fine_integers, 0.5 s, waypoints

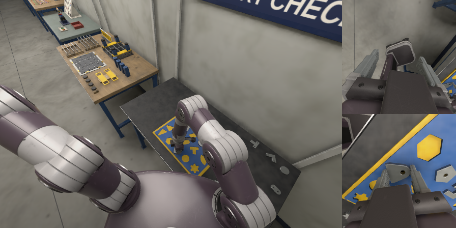R 368 15 27, 0 0 -100, 95 31 0, 51. L 169 461 195, 0 0 -100, 84 -54 0, 94. Base. Camera 15 12 877, 59 8 -80, 13 -99 0
36822,1488,2674,-18493,-25383,-53,5133,16869,46113,19471,-27558,-15023,17,9400,0,0,0

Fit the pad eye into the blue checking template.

36813,1495,2649,-18497,-25382,-46,6133,16855,46102,19480,-27554,-15021,10,9400,5,-4,0
